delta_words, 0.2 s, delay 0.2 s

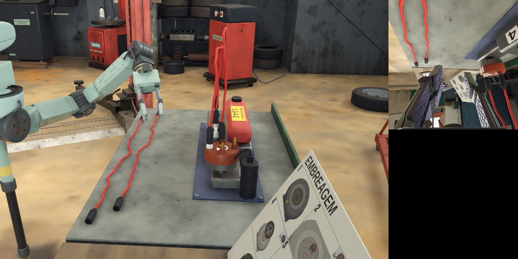R -131 403 1129, 22 64 -73, 97 -6 24, 38. Base. Camera 573, 0 38 93, 100 -1 0

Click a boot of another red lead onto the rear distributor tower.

R left 57 down 6 near 81 tipaway 9 cw 6 tipleft 2
